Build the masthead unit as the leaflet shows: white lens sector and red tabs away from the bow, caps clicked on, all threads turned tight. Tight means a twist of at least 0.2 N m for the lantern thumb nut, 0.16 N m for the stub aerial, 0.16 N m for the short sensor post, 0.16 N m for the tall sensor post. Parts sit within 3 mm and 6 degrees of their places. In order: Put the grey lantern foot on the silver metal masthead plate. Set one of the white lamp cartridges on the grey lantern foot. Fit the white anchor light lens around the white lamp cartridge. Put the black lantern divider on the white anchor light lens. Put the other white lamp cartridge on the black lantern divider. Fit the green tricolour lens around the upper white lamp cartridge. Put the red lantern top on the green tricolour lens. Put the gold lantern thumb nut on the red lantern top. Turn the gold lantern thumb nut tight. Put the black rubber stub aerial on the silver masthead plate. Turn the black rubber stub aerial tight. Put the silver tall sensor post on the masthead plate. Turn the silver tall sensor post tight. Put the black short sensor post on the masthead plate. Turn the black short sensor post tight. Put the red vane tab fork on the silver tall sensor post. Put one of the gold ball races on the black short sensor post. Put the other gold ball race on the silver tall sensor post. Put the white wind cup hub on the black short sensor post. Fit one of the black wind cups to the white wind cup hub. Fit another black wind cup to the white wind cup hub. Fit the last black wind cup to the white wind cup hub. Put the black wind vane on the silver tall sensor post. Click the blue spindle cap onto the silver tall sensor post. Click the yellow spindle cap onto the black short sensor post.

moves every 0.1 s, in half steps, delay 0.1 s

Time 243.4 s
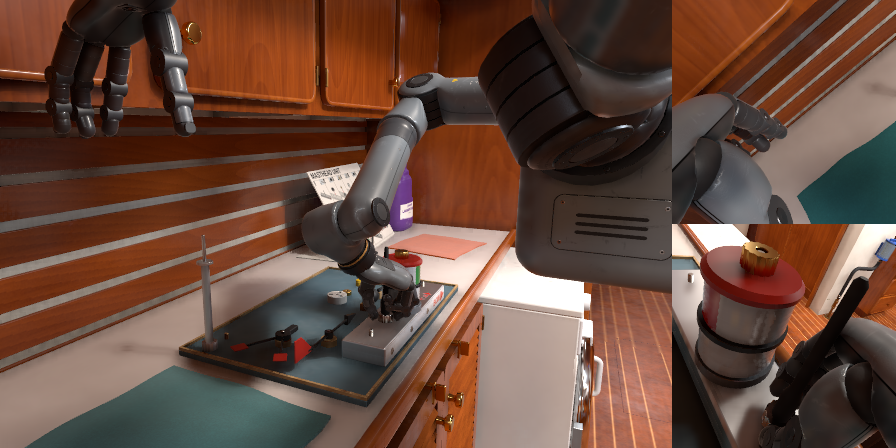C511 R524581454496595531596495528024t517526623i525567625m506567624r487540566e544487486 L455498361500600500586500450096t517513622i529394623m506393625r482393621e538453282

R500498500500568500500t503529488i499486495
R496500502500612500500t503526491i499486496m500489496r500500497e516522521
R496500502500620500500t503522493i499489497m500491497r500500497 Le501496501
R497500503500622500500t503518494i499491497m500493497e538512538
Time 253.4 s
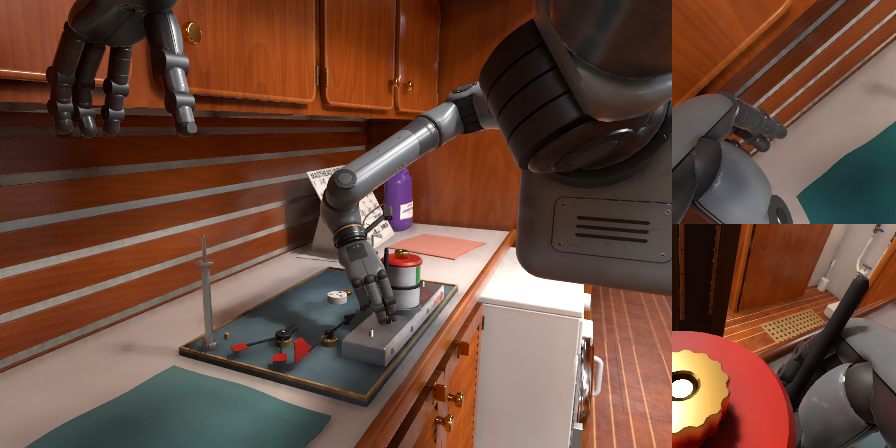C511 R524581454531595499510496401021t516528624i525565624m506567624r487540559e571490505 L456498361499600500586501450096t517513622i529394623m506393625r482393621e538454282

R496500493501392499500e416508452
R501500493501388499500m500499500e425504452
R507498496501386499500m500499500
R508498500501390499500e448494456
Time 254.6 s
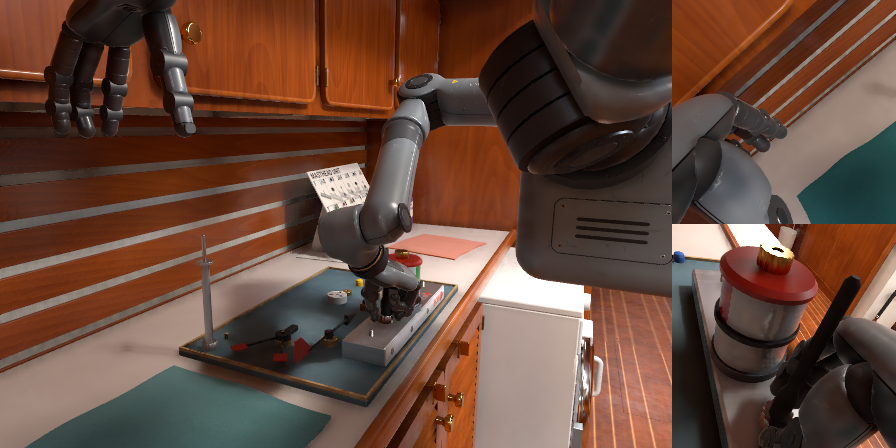C511 R524581453493595531593495537026t516525623i525568625m506567624r487540562e544488486 L456498361500600500586501450096t517513622i529394623m506393625r482393621e538454282

R500500500499474499500t501503500i500497499m500498500
R501500501499464499500t501515496i499491497m500492497r500500499
R500500500500516500500t500502500i500499500m500499500r500500501
R496500502500582500500t500505499i500498500m500498500r500500499
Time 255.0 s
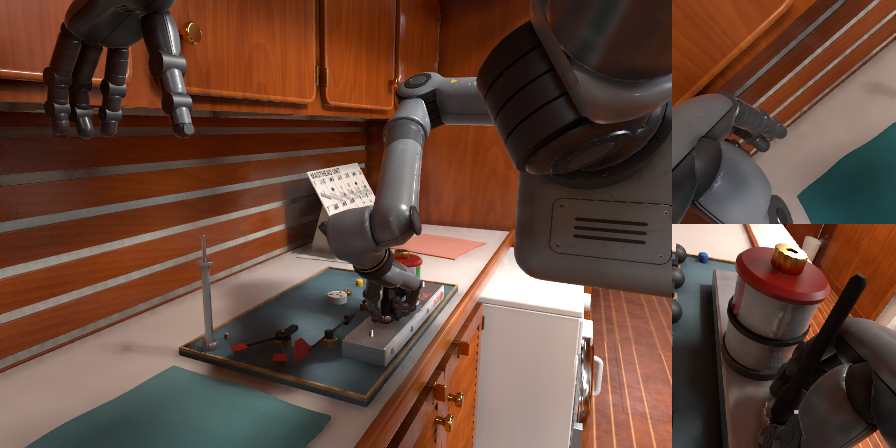C511 R524581453489595529586495550021t517528623i525565624m506565624r487540566e544487486 L455498361500600500586500450096t517513622i529394623m506393625r482393621e538454282

R493500502500614500500t502513497i500494499m500496499r500500498e516524521
R493502504500620500500t503519494i499491497m500493497r500500497
R495502506500622500500t503515496i499493498m500495498r500500497e538510538
R496500507500622500500t503511497i499494498r500500497e551504545
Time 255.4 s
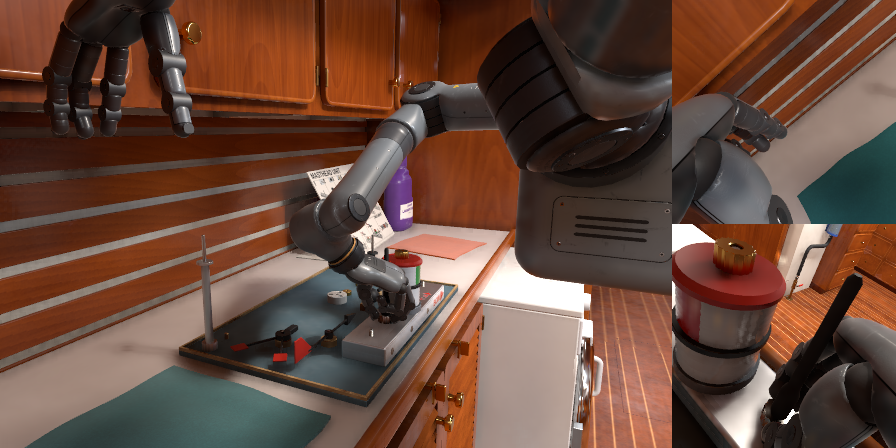C511 R523581453511595530598495481018t516530623i525565624m506564624r487540564e547491490 L455498360500600500586500450096t517513622i529394623m506393625r482393621e538453282

R497500506499622501500t503509498i500495499m500496499r500500497e567500554
R499500507499622501500t502506499i500496500m500498500
R500502508500622500500t500502500i500499500m500499500r500500501e594488555 Le499500501
R502502507500606500500t499500500i500500499m500501500r500500502
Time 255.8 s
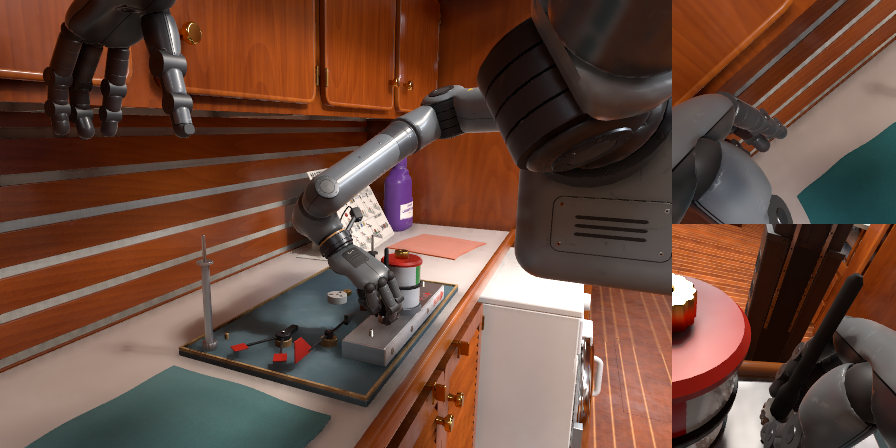C511 R523581453530595511548495412019t517529623i525565625m506564624r487540561e561492500 L455498361500600500586500450096t517513622i529394623m506393625r482393621e538454282

R501500501499522501500t500499500i500501500m500501500
R501500496499434501500t500498500i500502500m500502500e444510475
R498502493500388500500
R498500493501380499500m500501499e413508446
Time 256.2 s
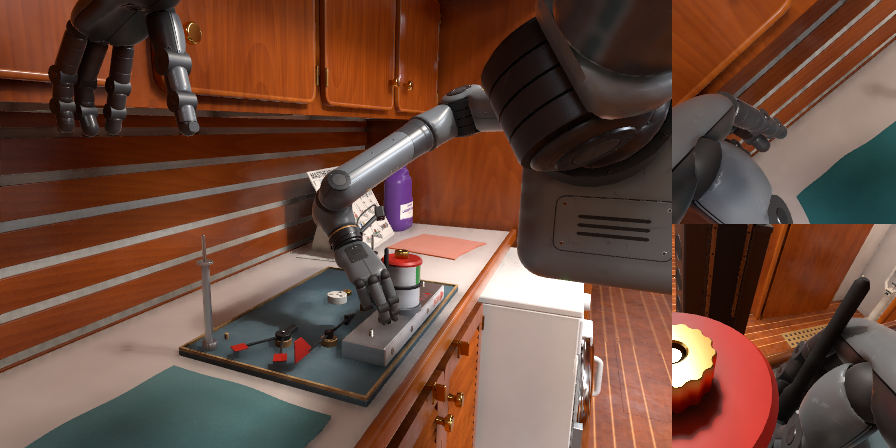C511 R523581454531595504530495405023t516527623i525567625m506566624r487540562e565491503 L456498361499600500586501450096t517513622i529394623m506393625r482393621e538454282

R503500494501380499500m500500499
R507498496501378499500e436494448
R510498498501378499500e449488455
R508498497501378501500t501501500i500497500m500499501r500500504e462482464
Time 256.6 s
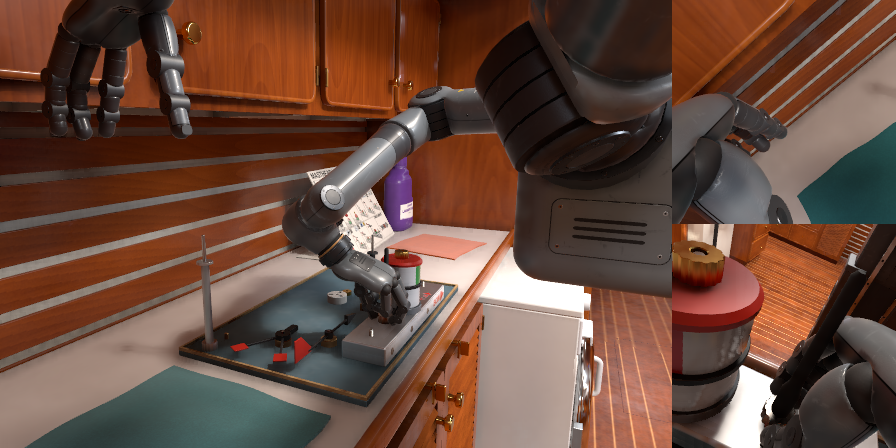C511 R523581453517595526593494463024t516527623i525568625m506567623r487540563e549492492 L455498360500600500586500450096t517513622i529394623m506393625r482393621e538454282

R507500498501378501500t501504500i500498500m500500501e474476473 Le500500500
R507500498500394500500t502513497i500495499m500496499r500500501
R504500498500478500500t502519494i499492497m500493497r500500497
R497498500500568500500t501515495i500493498m500494497
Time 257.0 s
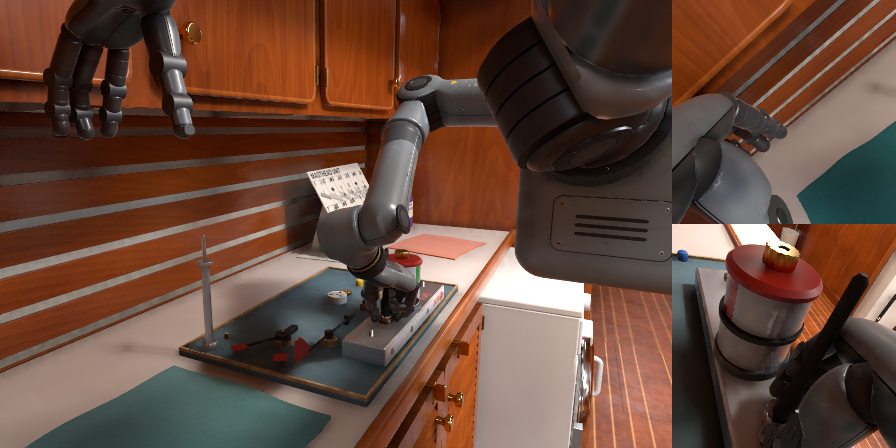C511 R523582453491595530589495545020t517529623i525566624m506566624r487540566e544488486 L455498360500600500586500450096t517513622i529394623m506393625r482393621e538454282

R496500502500612500500t501514496m500494498r500500497e516520518
R496500502500622500500r500500497
R496498502501620501500t502513497
R497500503500620503500t501512497m500495499r500500497e554506548
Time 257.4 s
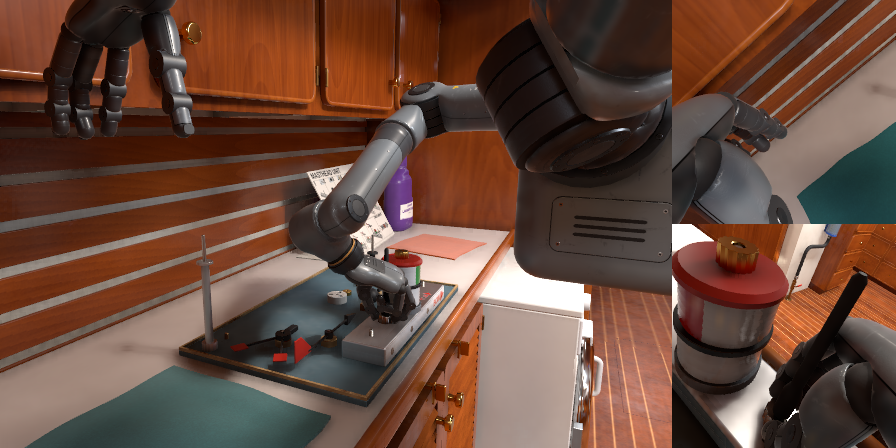C511 R523581453511595530598494481018t516531623i525565624m506565624r487540561e547492490 L455498361500600500586500450096t517513622i529394623m506393625r482393621e538454282

R497500506499620501500t501510497i500495499m500496499
R497500506499620501500t501507498i500497499m500498499e578492554
R497500506499620501500t500502500i500499500m500499500r500500501
R499500504500602500500t500499500i500501500m500500499e585484541
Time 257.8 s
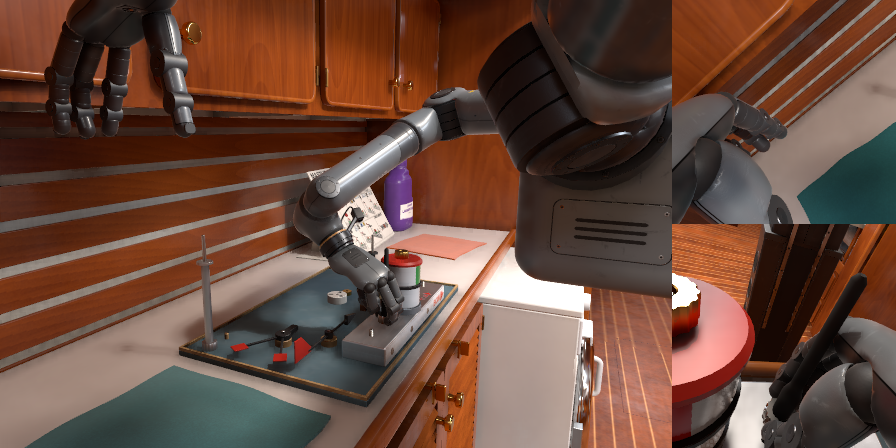C511 R523581454530595510546495411019t516530623i525565624m506566624r487540559e561492500 L455498361500600500586501450096t517513622i529394623m506393625r482393621e538454282

R499500501500520500500t500499500i500501500m500501500
R498500496500432500500t500498500i500502500m500502500e441510472
R500502492500386500500
R498500493500380500500i500500499e415506448
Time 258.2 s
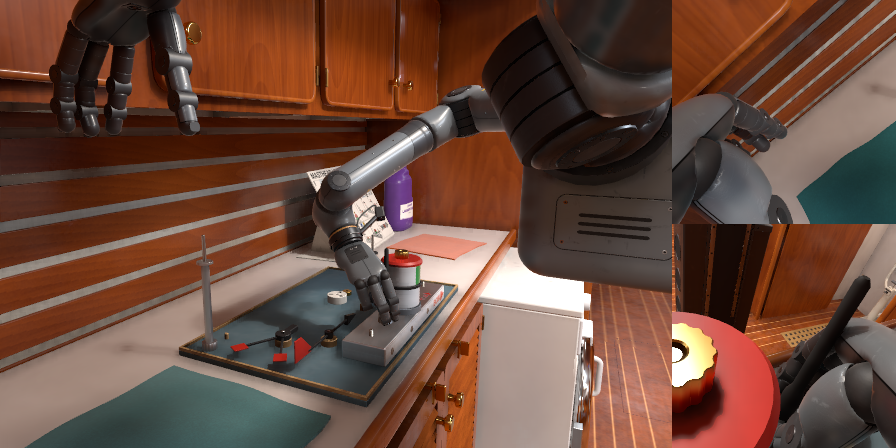C511 R523581454531595505529495405022t517528623i525567624m506567624r487540560e565492503 L456498361499600500586501450096t517513622i529394623m506393625r482393621e538453282

R503498494501376499500i500499500m500499500
R508498497501376499500m500499500e436494448
R508498497501376499500e448488454
R507498498501376499500m500499501r500500507e459484462
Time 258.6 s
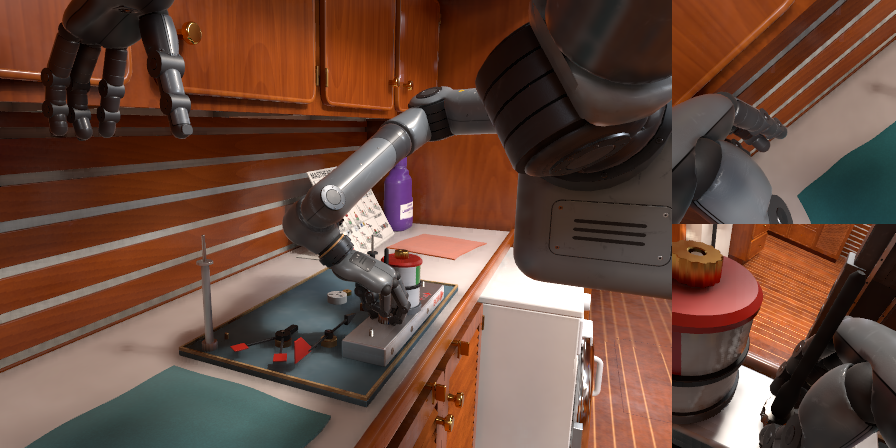C511 R523582453516595526592495462024t517527623i525567624m506567624r487540560e550492492 L455498360500600500586500450096t517513622i529394623m506393625r482393621e538454282

R506500500501376499500t501506499i500499500m500499500r500500506
R506498500500394500500t502517496i499493499m500494498r500500503
R501498499501476501500t503525492i499489497m500489496r500500497e496494496
R500498500501564501500t501521493i499491497m500491497r500500497 Le500504500
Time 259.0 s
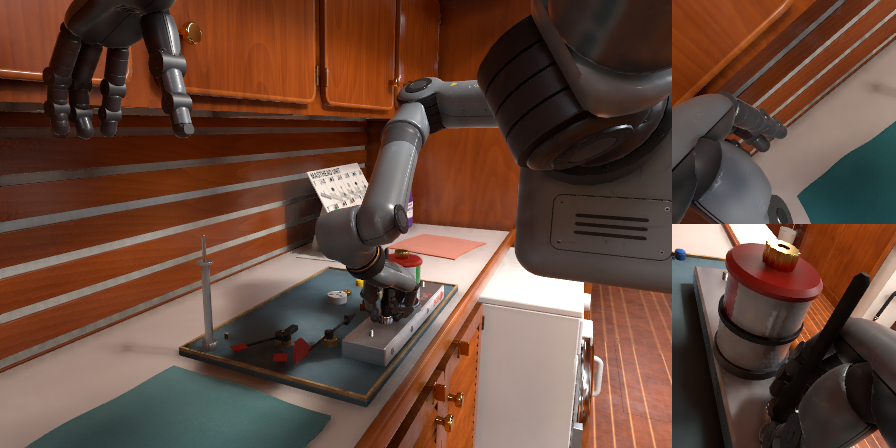C511 R523582453491595529590495544019t518530623i525565624m506566624r487540565e544489487 L455498360500600500586500450096t517513622i529394623m506393625r482393621e538453282

R496500502500610500500t501516495i499493498m500493498r500500497e516518518
R496500502500618500500t501512497i500496499m500495499r500500497
R496500502500622500500t501508498i500497499m500497499e538510536
R496500504500620500500t501506498i500498499m500498499r500500497
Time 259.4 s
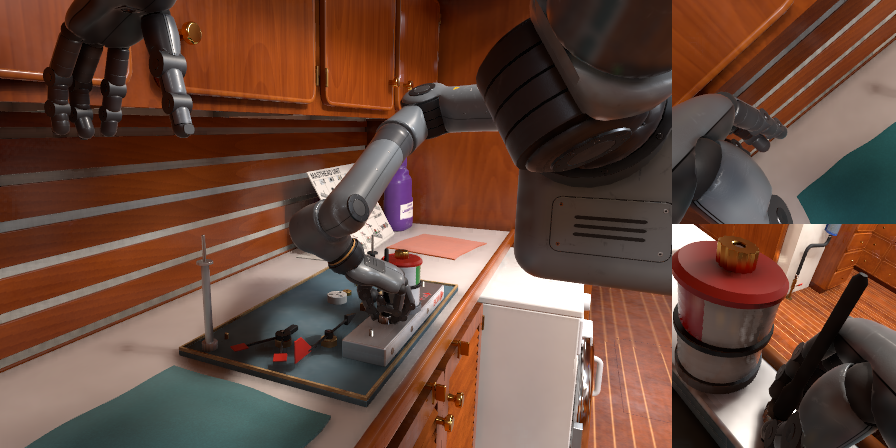C511 R523582454511595530598495481018t517530623i525564624m506565624r487540561e547492490 L455498361500600500586500450096t517513622i529394623m506393625r482393621e538453282

R496500504499620501500t500504499i500499500r500501498e567502552
R497500506499620501500t500503500i500499500m500499500r500501499
R497500506500620503500t500501500i500499500r500500501e592486553
R500500506501604501500t501500500i500500499m500500501
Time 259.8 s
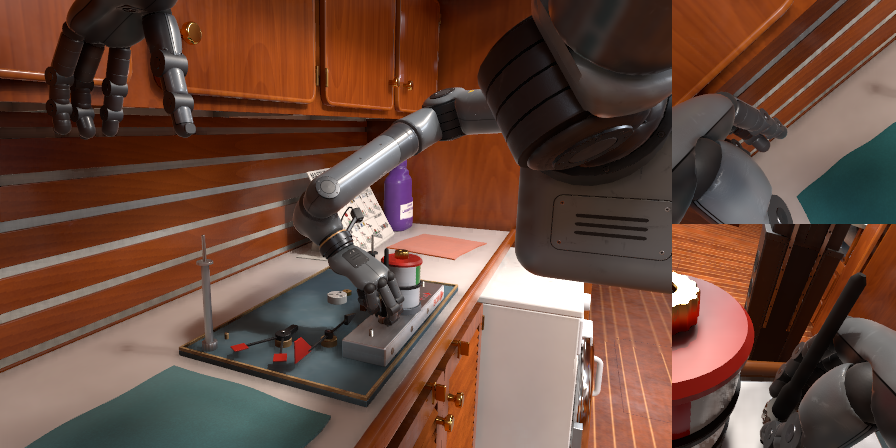C511 R523581454530595510546495412020t517529623i525565625m506566624r487541558e561493500 L455498361500600500586500450096t517513622i529394623m506393625r482393621e538453282

R500500503500526500500t500499500i500501500m500501500
R500500497499442499500t500499500i500502500m500502500e448510479
R497502494500398500500t500498500i500502500m500502499
R496500493500388500500i500501500e416506452
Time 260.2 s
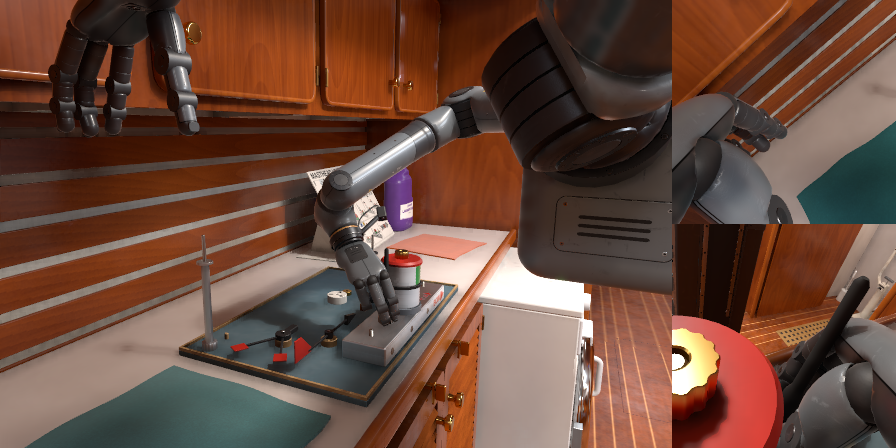C511 R524581454532595503525495403022t517528624i525567624m506567625r487541560e567492503 L456498361499600500586501450096t517513622i529394623m506393625r482393621e538454282

R501500493501390499500m500501500e426504450
R507498496501390499500i500499500e438500453
R510498498500388500500i500498500m500499501e449490458
R508500500500388500500t500498500i500499500r500500502e458484463
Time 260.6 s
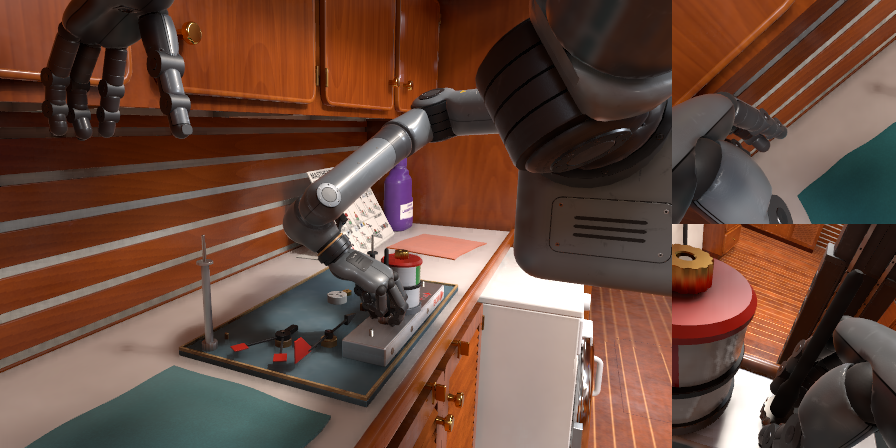C511 R523582453520595524587494450025t517527624i525568624m506569624r487541560e551493493 L455498360500600500586500450096t517513622i529394623m506393625r482393621e538454282

R504500498503388500500
R504498498503398500500m500501500
R506498500501436499500
R504500501500476500500r500500501
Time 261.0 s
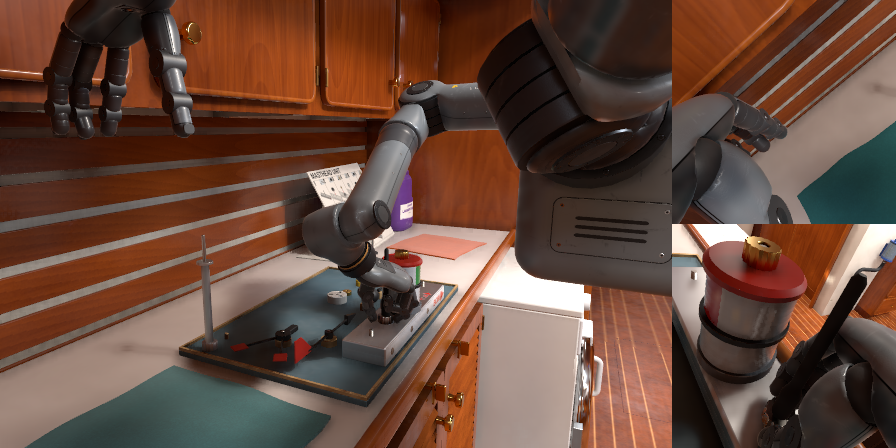C511 R523582453497595531596495527026t517525624i525567624m506567625r487541561e545490487 L455498360500600500586500450096t517513622i529394623m506393625r482393621e538454282

R501500501500496500500i500501500r500500503
R499500501r500500504
hold
hold
